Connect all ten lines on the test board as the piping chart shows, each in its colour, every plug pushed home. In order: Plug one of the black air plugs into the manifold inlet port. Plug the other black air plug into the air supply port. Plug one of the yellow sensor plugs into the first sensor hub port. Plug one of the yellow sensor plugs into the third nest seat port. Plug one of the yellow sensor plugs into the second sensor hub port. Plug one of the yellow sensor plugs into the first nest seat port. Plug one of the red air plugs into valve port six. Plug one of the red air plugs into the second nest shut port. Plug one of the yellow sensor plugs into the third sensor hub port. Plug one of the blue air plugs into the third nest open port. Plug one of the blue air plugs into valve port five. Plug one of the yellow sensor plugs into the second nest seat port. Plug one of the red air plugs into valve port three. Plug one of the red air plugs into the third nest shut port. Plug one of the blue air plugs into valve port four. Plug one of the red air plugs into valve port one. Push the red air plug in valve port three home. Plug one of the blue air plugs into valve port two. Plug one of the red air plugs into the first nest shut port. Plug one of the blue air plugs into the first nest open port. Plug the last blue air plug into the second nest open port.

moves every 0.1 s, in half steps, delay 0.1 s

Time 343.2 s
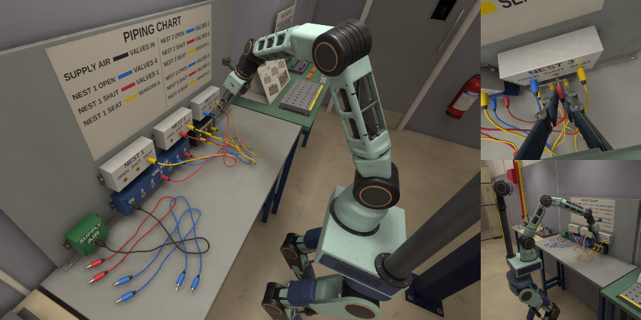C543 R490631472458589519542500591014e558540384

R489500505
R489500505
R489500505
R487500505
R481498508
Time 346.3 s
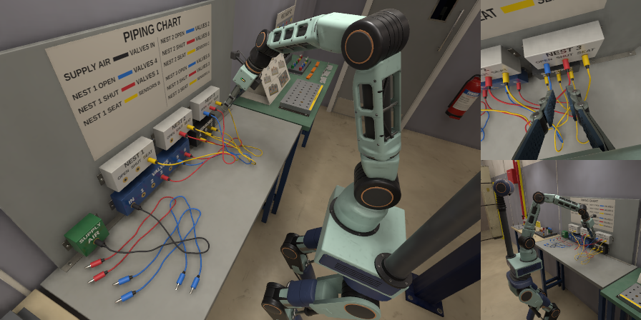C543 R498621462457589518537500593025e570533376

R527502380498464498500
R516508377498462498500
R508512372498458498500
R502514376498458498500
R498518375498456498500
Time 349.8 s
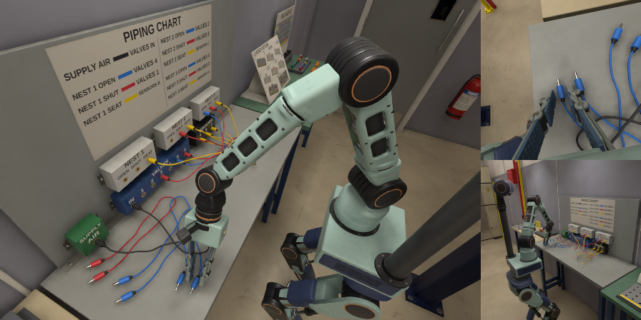C543 R486668315487591460405500531025e555539349

R500508500e494502501
Re498502500
R500502500
hold
R500500500500500500475
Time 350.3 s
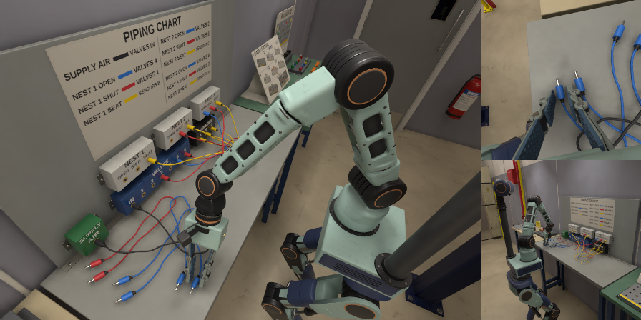C543 R486669315487591460405500531025e553540349

hold
hold
hold
hold
hold
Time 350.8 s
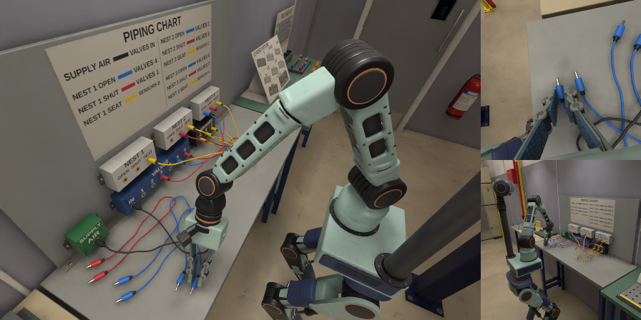C543 R486669315487591460405500531014e553540349

hold
hold
R500486500
R500466500
R504440502
R505420509500504500500
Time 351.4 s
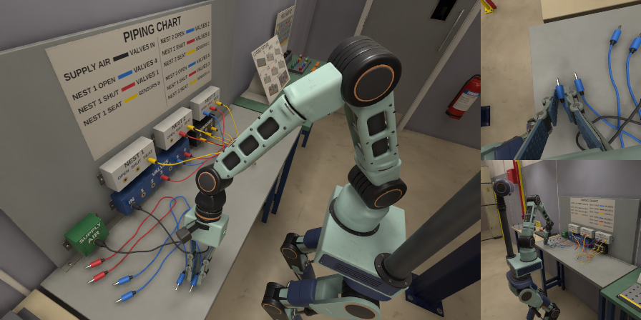C543 R486666315486591460405500531013e556539349

R502410526500514500500
R498410544498526500500
R490414565498538500500
R482420583500546498500
R477430592500552498500
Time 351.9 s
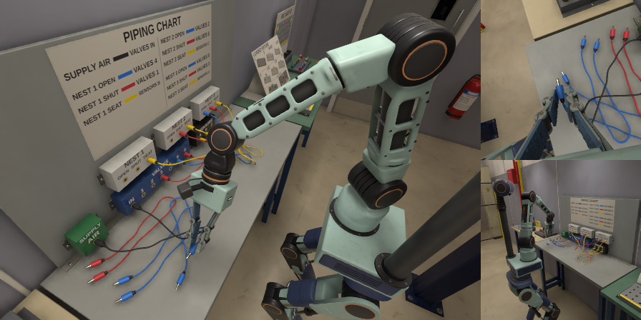C543 R485640327477590464415500553013e574530353

R473440598500556500500
R472446602500560500500
R470454602502560500500
R468460605502562500500
R468468605500564500500
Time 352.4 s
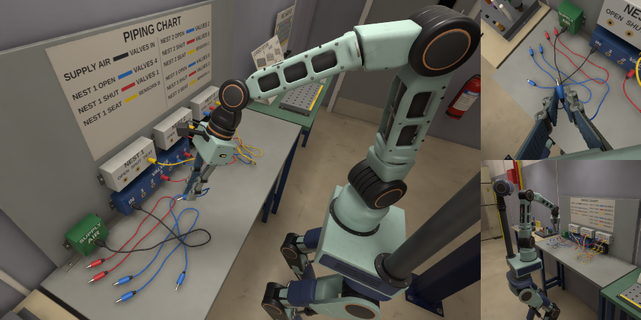C543 R478624355461590481455500590013e585527358

R468474607500566500500
R466480607502566500500
R466490605502562500500e463508486
R467500599502558500500
R472512584502550500500
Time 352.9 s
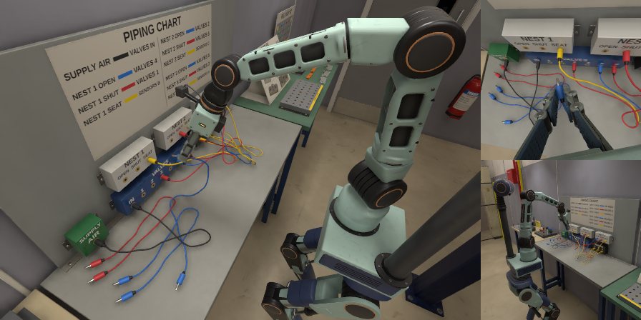C543 R470619382457590503509501600013e581528357

R478524568502540500500
R481536552502528502500
R482548541502516502500
R485578533500508502500
R485606527
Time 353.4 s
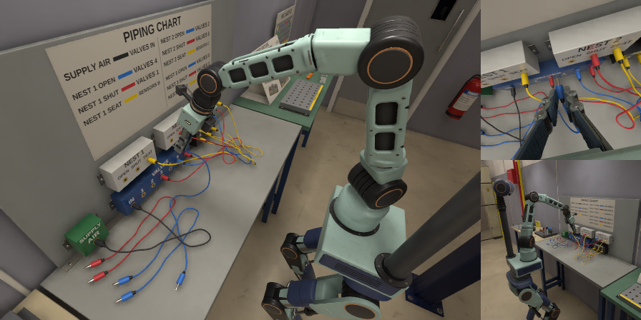C543 R464628401461590518542500591014e567532355

R488618519
R491606509
R496580504
R498558500
R498538500
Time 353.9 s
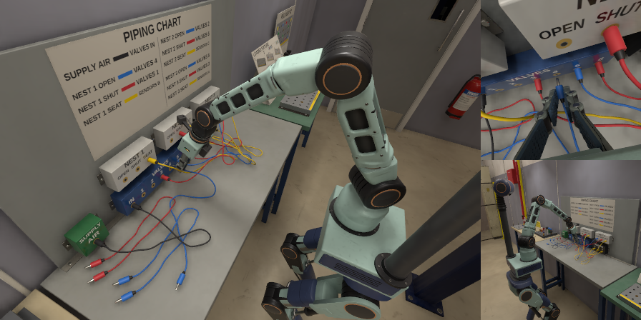C543 R461656404461590518543501591013e552540358

R500524500
R500512498
hold
hold
hold
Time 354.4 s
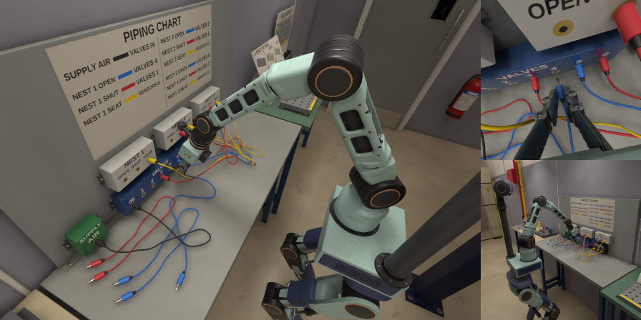C543 R461660404460590518542501591013e549542360

hold
R494500503502500498500
R489500507
R487500505
R489500505
R489500505
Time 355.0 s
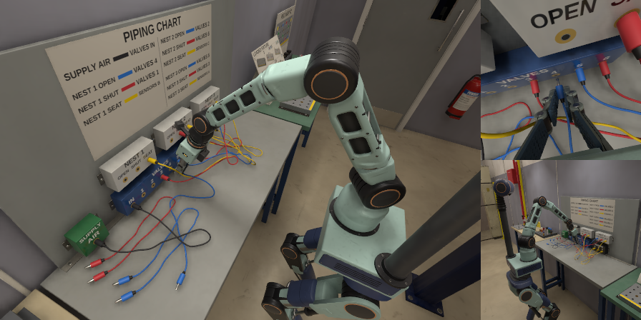C543 R459660405461590518542500591013e548544359

R489500505
R489500505
R487500505
R483498508
R479500510
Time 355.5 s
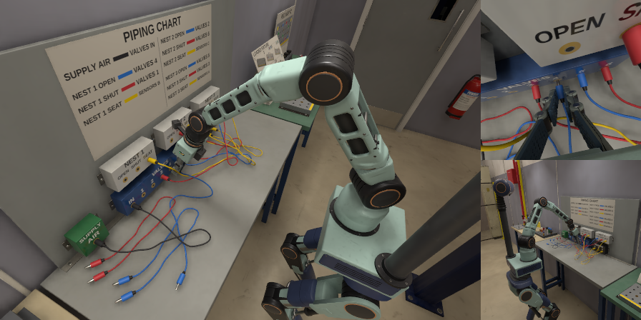C543 R456660406462591518542500591013e546545360

R477500512
R475500512
R475500512
R479498510
hold
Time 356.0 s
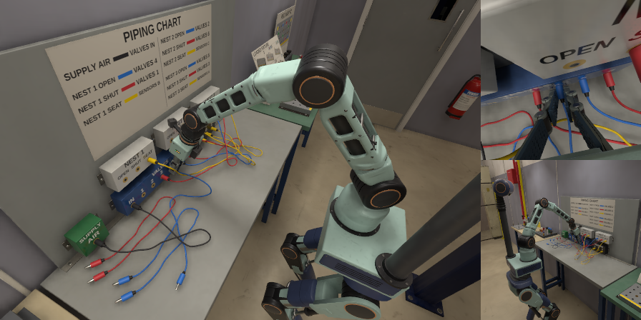C543 R454660408463591517542500591013e543547361

R481498510
R489498507
R498498502
R502498500
R506498499
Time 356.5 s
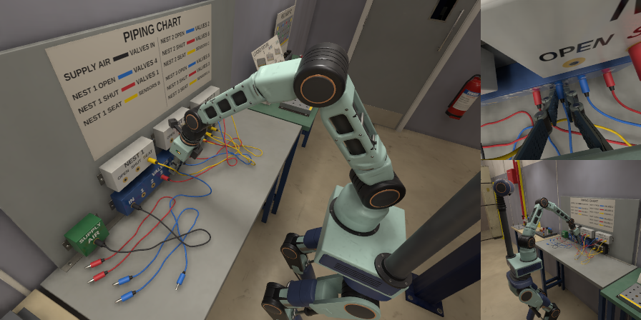C543 R454660408462591518542500591014e544547361

R506498499
hold
hold
R506498499500500500511
hold
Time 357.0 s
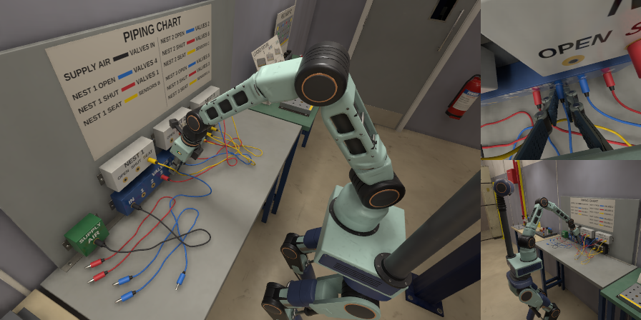C543 R454660407461590518542500591014e545546361

hold
hold
R504492498
R511478495
R521458490
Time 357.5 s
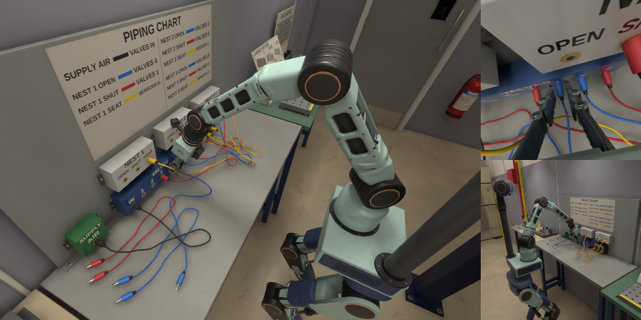C543 R455658407461590518542500591025e546545361

R534436483
R544418476500494500500
R551410471500482498500
R548412456500472498500
R538420433498464498500
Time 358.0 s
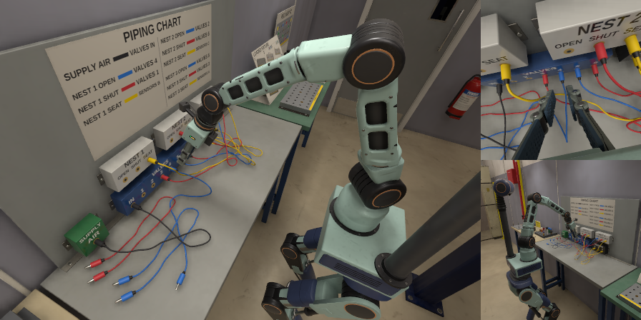C543 R466638401459590515534499594025e563534358

R519440409498458498500
R492470393500458498500
R473494381500458498500
R463510382500462498500e474508479
R456520387498464500500e460514476
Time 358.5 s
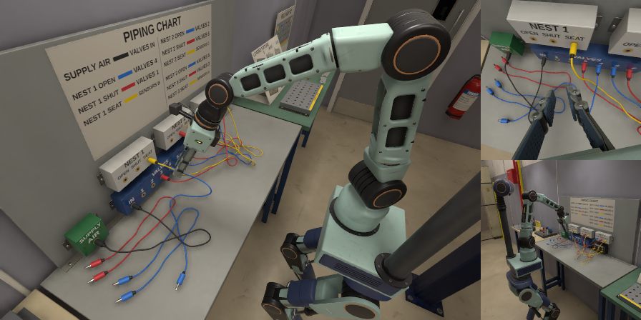C543 R467628376457590501500499600025e576529358

R452528387498466500500
R450532391500468500500
R446534392500470500500
R442538394498472500500
R441540402498474502500
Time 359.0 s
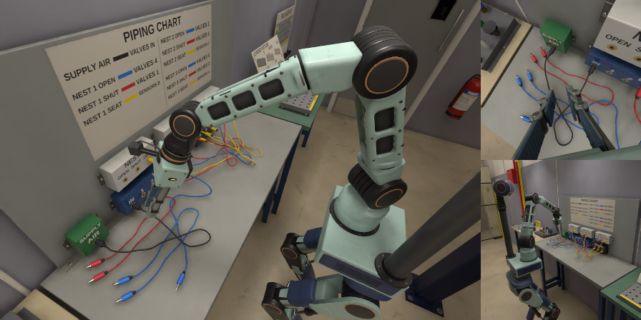C543 R454635346460591488469499595025e561535351

R439544406498474502500
R436546414498478502500
R434548428500482502500
R433548441500486502500
R441544462498492502500
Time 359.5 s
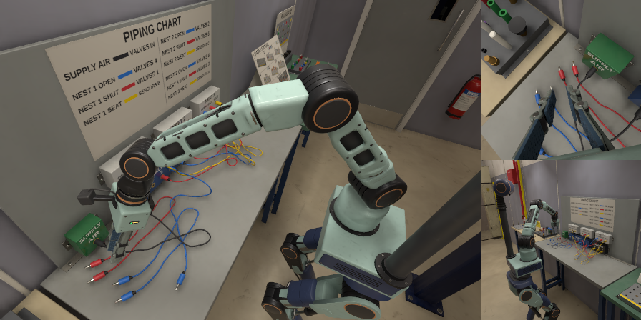C543 R435649319465591479447499585025e542550344

R453536486
R464526497
R478516504
R487510505500500502500
hold
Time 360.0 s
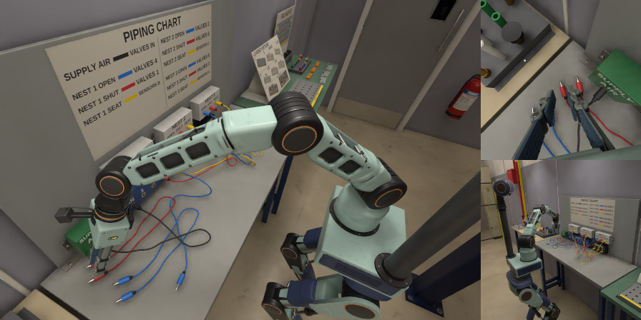C543 R424657316465591477445500584025e531563342

R498500502
hold
R500500502
R500510502500498500500
R500526500500492502500e492510501
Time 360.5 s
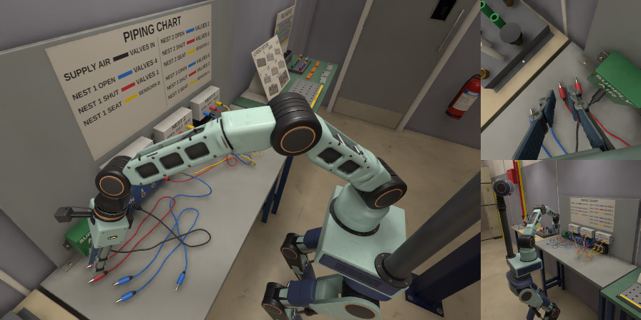C543 R424657316465591477445500583025e530563343

R500538502500490502500
R500540502500492500500
R500534500498496500500
R498528498
R500518500
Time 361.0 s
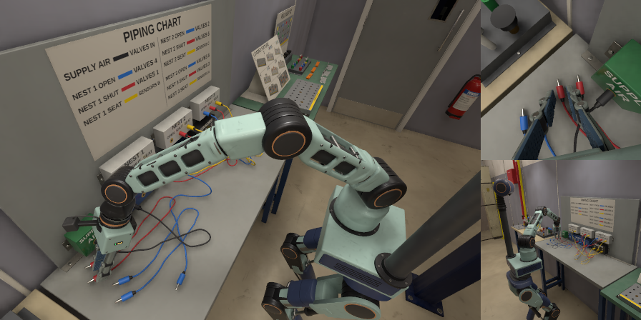C543 R424667316466590474440500580025e527567344

R500512502
R500508502
R500504500
hold
hold
R500502500500500500490
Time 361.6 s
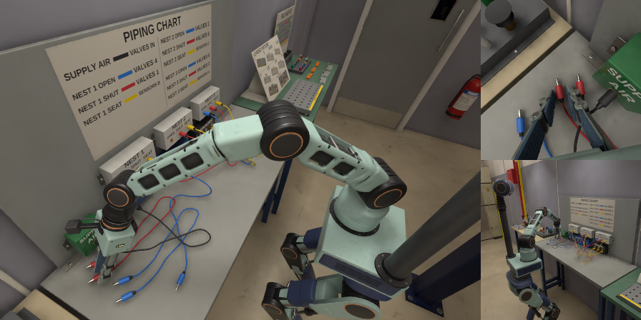C543 R424669316466590474440500580025e527568345

R500502500500500500490
R500502500500500500490
R500500500500500500484
hold
hold
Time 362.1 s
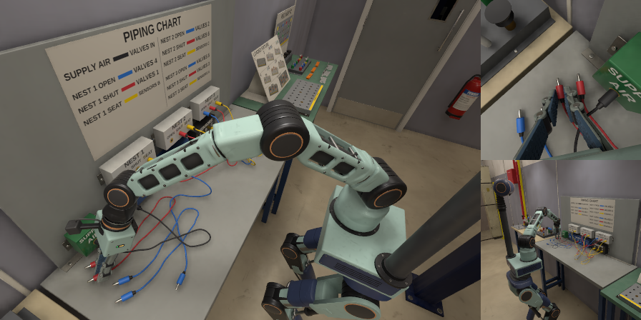C543 R424669316466590474440500580014e527568345

hold
hold
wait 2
R502486502
R504468504
R509442507
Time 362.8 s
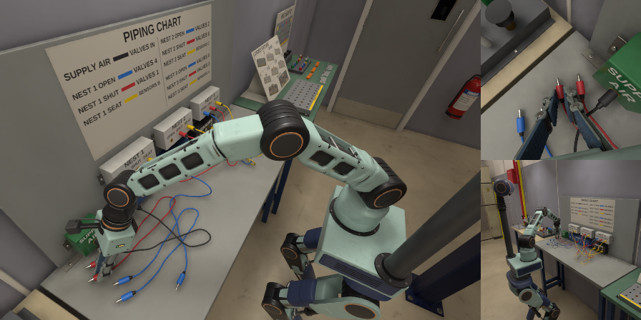C543 R424668316466590474440500580013e527568345

R513428513500502500500
R523436532500512500500
R533454553500526498500
R543462572500540498500
R548468585502550498500
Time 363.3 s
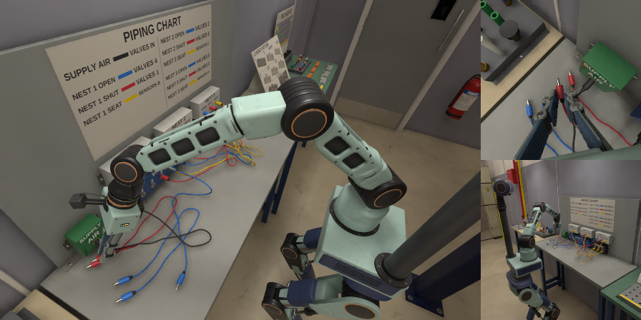C543 R428654322463590476445500584013e536555346

R550476593502558498500
R549482597500562498500e551464473
R545492599500562498500
R541502598502562498500
R532516591502556498500
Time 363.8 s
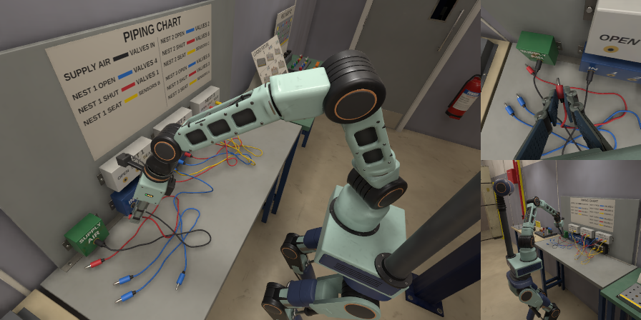C543 R443646349457590499500501600013e551543342

R521526578502546500500
R510534563502536500500
R500536546502524500500
R493538529502514498500
R490534519500508500500
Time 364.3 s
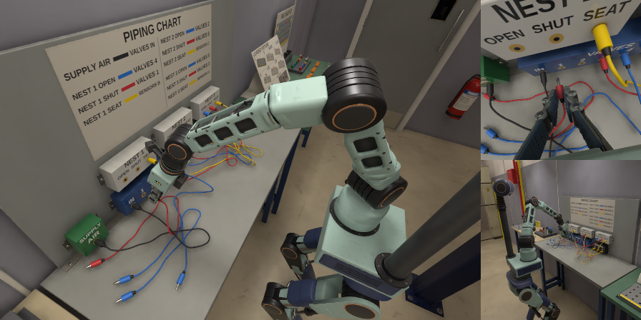C543 R448654369460590516539501592013e549546338

R491526511
R493518507
R496508502500500500500
hold
R500500500
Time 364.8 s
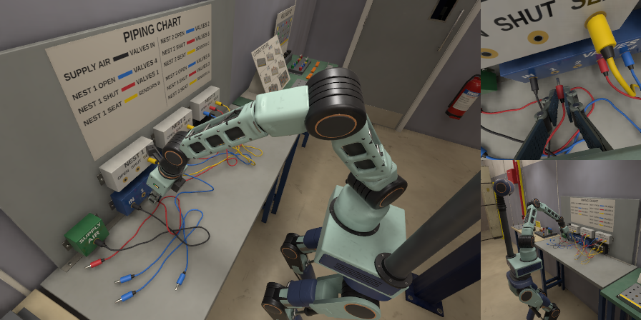C543 R446660372461590517542501591013e544550338

hold
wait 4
R494500501
R488500501
R488500503
R489500505500498500500
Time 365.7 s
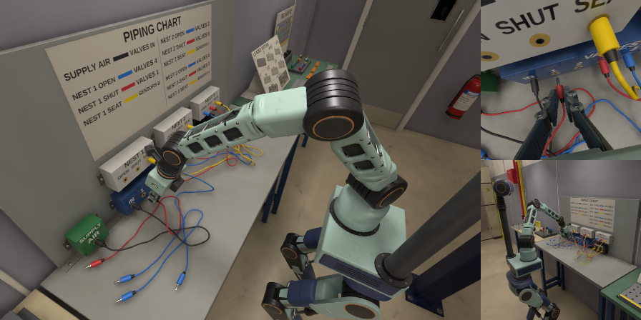C543 R444660372461590517542501591013e543550338

R489500505
R489500505
R489500505
R487500505
R483498506
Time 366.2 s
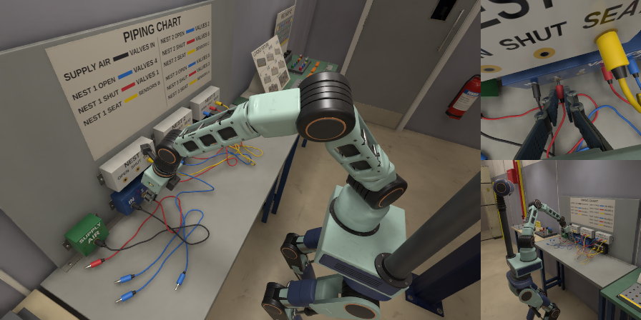C543 R442660373461590517541501591013e541552339

R479498510
R477498510
R475498512
R473500512
R479498508
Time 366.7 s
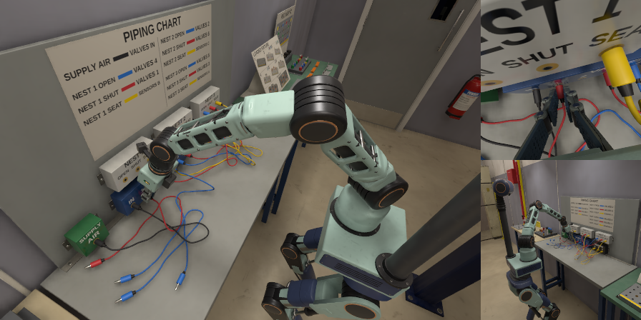C543 R439660375462591517541501591013e539554341

hold
R481498506
R490498503
R498498500
R504498498
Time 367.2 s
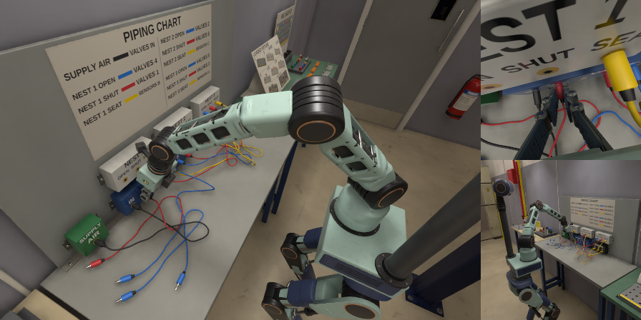C543 R439660375462591517541500591013e538554341

R506498497502500502500
R506498497
hold
hold
R506498497500500498511
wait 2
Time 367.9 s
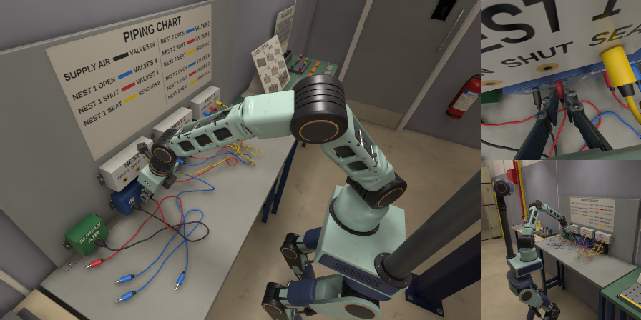C543 R439660375461590518541500591013e540553340

hold
hold
hold
hold
R500500500
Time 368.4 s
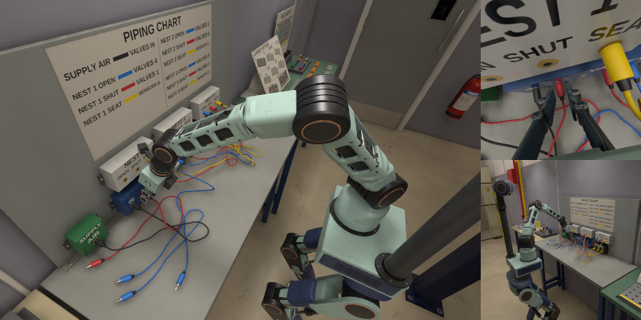C543 R440660374461590518541500591024e540553339

R502492498
R506476497
R515468511
R524466540e523476516
R532476565
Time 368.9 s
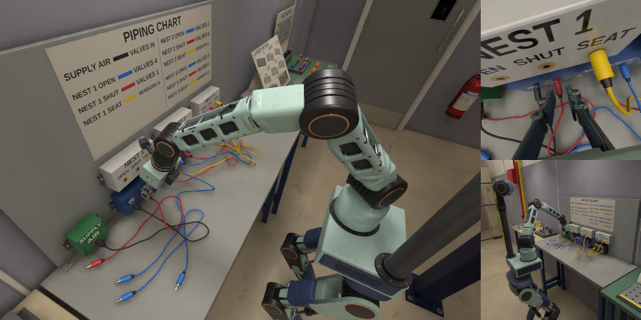C543 R442655376461590518541500591024e543550340

R533492575
R529502573500502500500
R523506556
R515504538
R510504525
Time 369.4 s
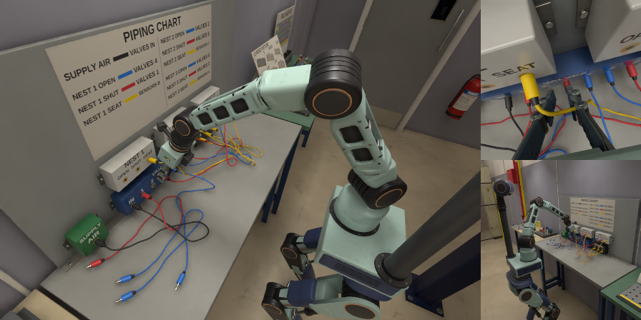C543 R450653393461590518542500591024e546546349

R507502515
hold
hold
hold
hold
R496512504498500502500
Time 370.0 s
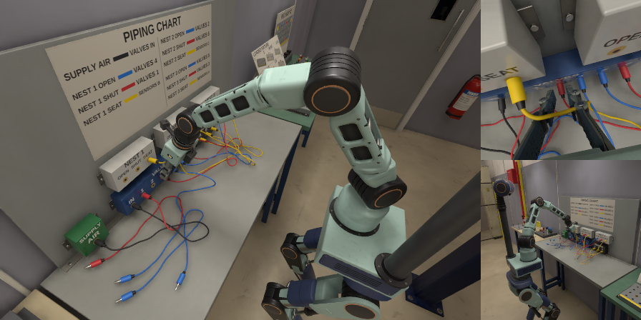C543 R451654396461590519542499591024e546545351

R493522505
R493526505
R496524504
R496516502
R498510502
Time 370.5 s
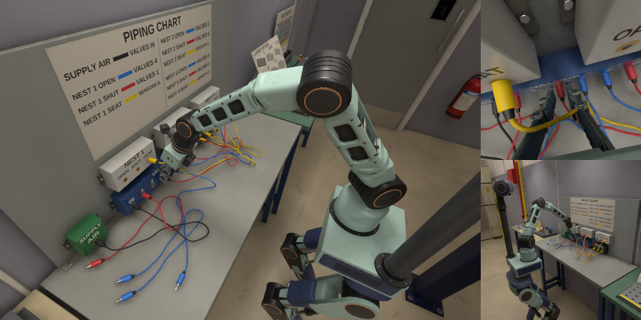C543 R449659396461590518542500591024e543547352

hold
hold
hold
R500500500498500500476
hold
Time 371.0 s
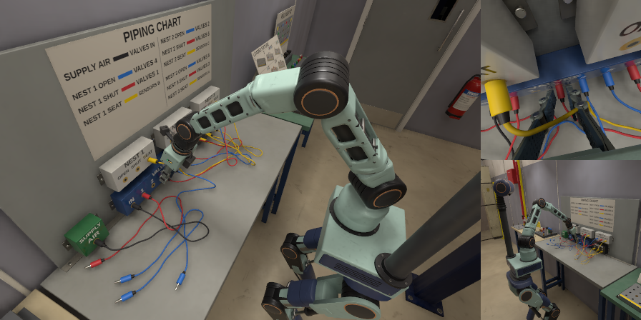C543 R449660397461590518542500591024e543548353

hold
hold
hold
R498500500
hold
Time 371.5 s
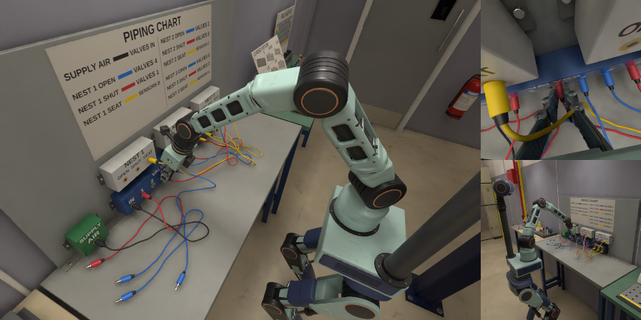C543 R449660397461590517542501591013e543548353

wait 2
R494500501
R487500505
R481500508
R479500508
R477500510
hold
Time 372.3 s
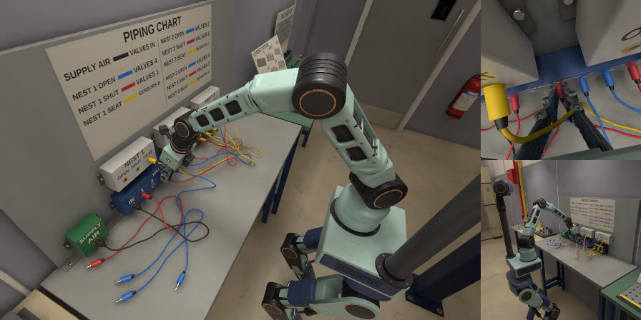C543 R449660397463591516542501591013e541549354

R479500508
R487500505
R496500502
R502500500
R504498498
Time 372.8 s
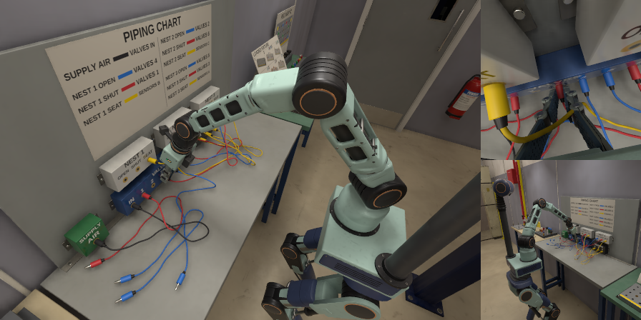C543 R449660397462591517542501591013e542548353

R506498499
hold
R504500498
hold
R504500498500500498511
hold
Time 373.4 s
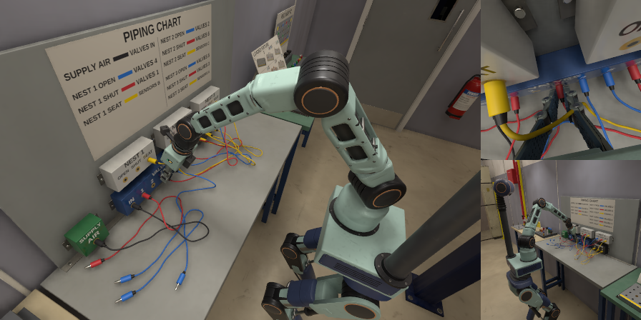C543 R449660396460590517542501591013e543548353

hold
R502500500
R502498500
R508488499
R517474492
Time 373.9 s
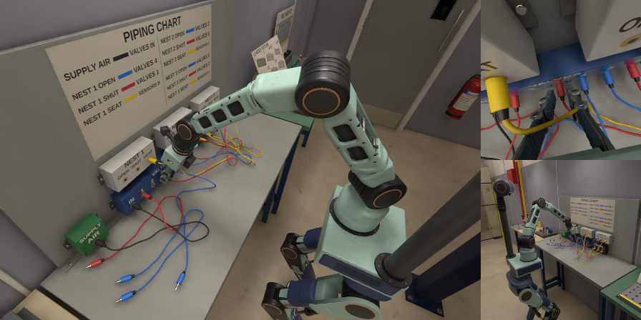C543 R450660396461590518542500591024e543548353

R527460472
R533452449
R529450422500498500500
R521452402500496500500
R508460396500488500500
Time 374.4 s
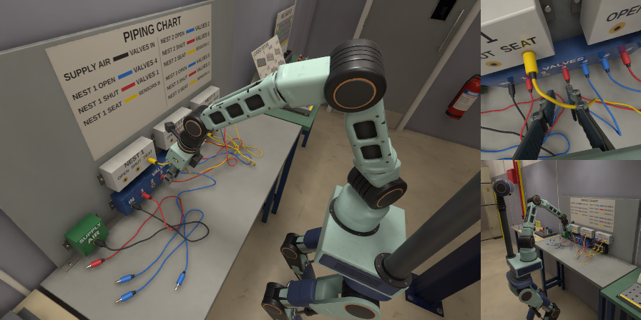C543 R457649385460590517542501591025e555540347

R498468393502478502500e535486469
R490476393502470504500e526490478
R483482386502462504500e519494492
R476490389501458506500e506498501
R472496387499454508500e496500504
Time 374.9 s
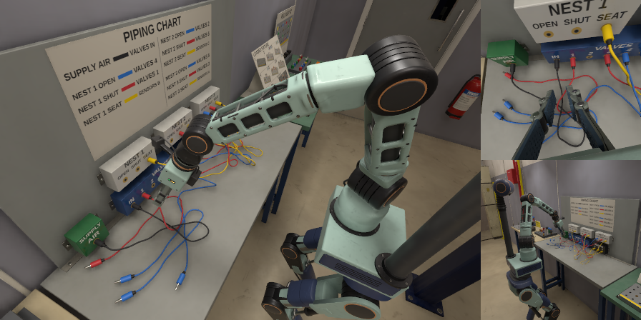C543 R456640355455589509520500598025e564536339

R470504391499454508500
R468514395497454506500
R467526404497458506500
R469534421497464506500
R476540439497472506500
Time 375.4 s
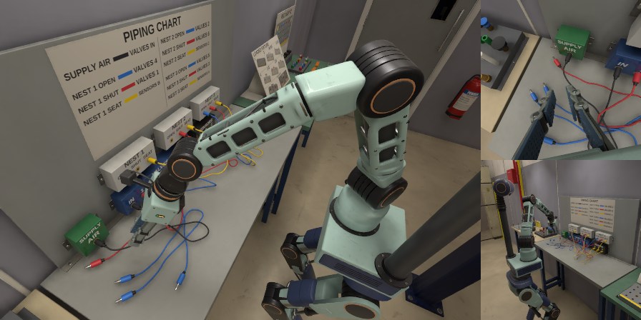C543 R447643326450586489478500598025e558539340

R482540458498480504500
R488538475498488502500
R493536485498494502500
R497528494
R500520498
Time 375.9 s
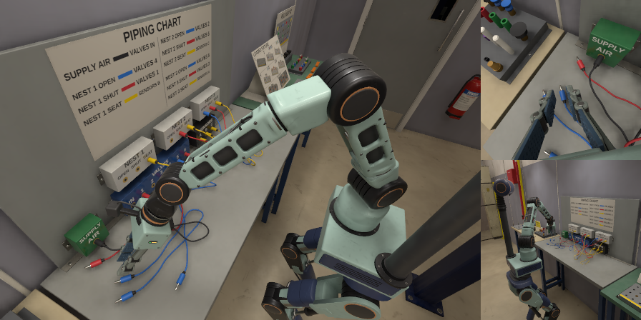C543 R443652315451585480462500593025e549545342

hold
R500502500
hold
hold
R500520500500498498500
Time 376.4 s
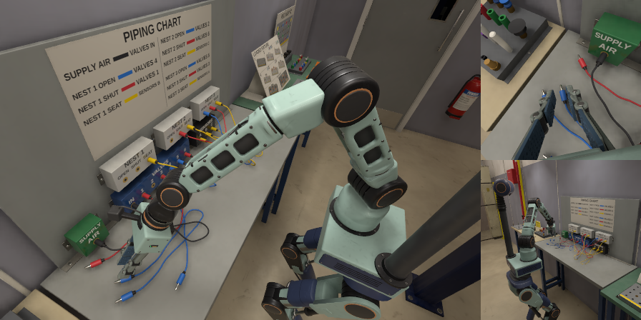C543 R442656315450584479462500592025e547546343

R502538500
R500546500500498500500
R500540500500498500500
R500532500
R500524498
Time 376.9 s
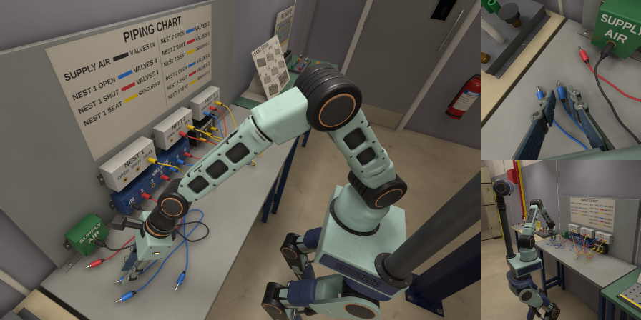C543 R442666315451585478460500592025e542549344

R502518500
R500512502
hold
hold
R500500498500500500476
hold
